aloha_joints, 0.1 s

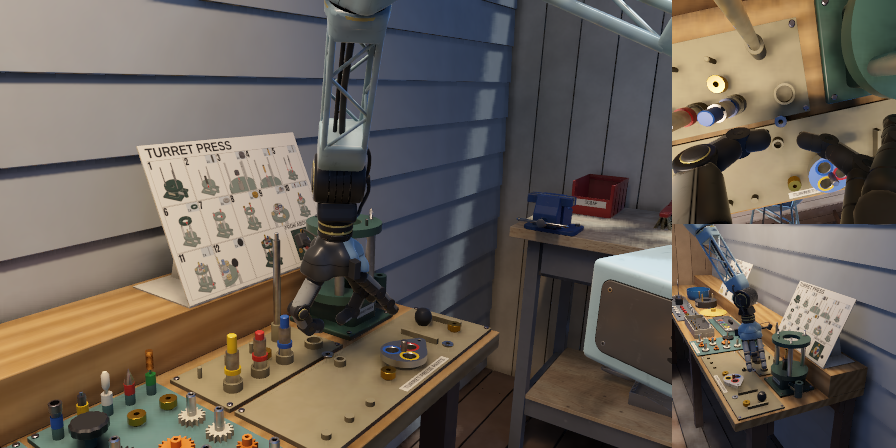R joints -33 59 -28 98 48 28 56, 762 136 59, 13 -3 -99, 16 -99 5, 31, tips 0 -28 157, 30 124 157, 0 26 160, -30 125 157. Torso joints 696. Camera -99 604 488, 85 -47 -24, -48 -88 2
[-0.570, 1.028, -0.494, 1.711, 0.835, 0.485, 0.980, 0.20, 0.000, -0.028, 0.157, 0.030, 0.124, 0.157, 0.000, 0.026, 0.160, -0.030, 0.125, 0.157, 0.696]

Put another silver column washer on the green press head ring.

[-0.564, 1.033, -0.486, 1.710, 0.839, 0.476, 0.975, 0.20, 0.000, -0.029, 0.158, 0.030, 0.124, 0.157, 0.000, 0.026, 0.160, -0.030, 0.124, 0.157, 0.696]
